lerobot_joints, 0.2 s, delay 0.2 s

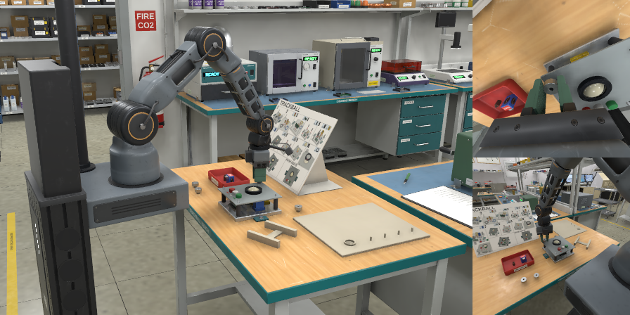R joints -6 44 105 0 31 -152, 508 48 86, 1 0 -100, -38 -92 -1, 23. Torso joints 555. Base. Camera -352 -1328 666, 47 83 -30, 87 -49 0
{"j1.pos": -6.1, "j2.pos": 43.5, "j3.pos": 104.7, "j4.pos": 0.5, "j5.pos": 31.4, "j6.pos": -151.9, "grip.pos": 25, "t1.pos": 555.1, "forward.pos": 0.0, "left.pos": 0.0, "turn_left.pos": 0.0}

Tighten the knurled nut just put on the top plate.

{"j1.pos": -6.2, "j2.pos": 43.5, "j3.pos": 104.8, "j4.pos": -0.2, "j5.pos": 31.3, "j6.pos": -101.4, "grip.pos": 16, "t1.pos": 555.1, "forward.pos": 0.0, "left.pos": 0.0, "turn_left.pos": 0.0}
